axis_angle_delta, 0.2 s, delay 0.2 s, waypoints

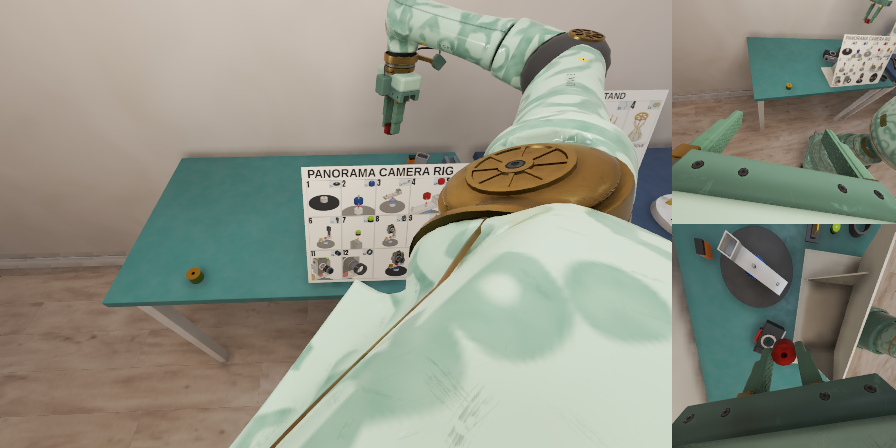R 327 -625 293, -6 8 -99, -83 55 10, 31. L 490 311 424, 23 -73 -65, -96 -29 -2, 110. Base. Head -54 50. Camera 90 -62 633, 37 -52 -77, -81 -58 0

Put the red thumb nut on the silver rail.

right position: -3.2 -6.4 -7.3; rotation: -0.26 -0.18 0.95 6.3; gripper: 2.1
left position: 0.0 0.1 0.0; rotation: 0.33 -0.90 0.27 0.2
base: 0.0 0.0 0.0
